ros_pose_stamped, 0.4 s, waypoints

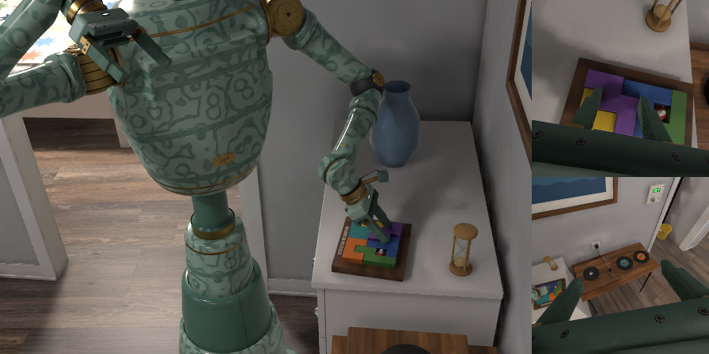R 378 -222 665, 77 34 -54, 52 -82 24, 110. L 370 320 49, 42 42 -80, 70 -71 0, 50. Base. Camera 1376 -500 1118, -74 36 -57, 49 87 -7
right_pose: {position: {x: 0.3782, y: -0.2215, z: 0.6650}, orientation: {x: -0.823, y: -0.300, z: -0.481, w: 0.029}}
right_gripper: {position: 0.1100}
left_pose: {position: {x: 0.3698, y: 0.3202, z: 0.0495}, orientation: {x: -0.878, y: -0.362, z: -0.290, w: 0.118}}
left_gripper: {position: 0.0503}
base: {forward: 0.0000, left: 0.0000, turn_left: 0.000}

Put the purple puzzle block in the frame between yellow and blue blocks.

right_pose: {position: {x: 0.3784, y: -0.2211, z: 0.6649}, orientation: {x: -0.823, y: -0.300, z: -0.481, w: 0.029}}
left_pose: {position: {x: 0.3701, y: 0.3202, z: 0.0492}, orientation: {x: -0.878, y: -0.362, z: -0.289, w: 0.118}}
left_gripper: {position: 0.0653}
base: {forward: -0.0001, left: 0.0001, turn_left: 0.000}
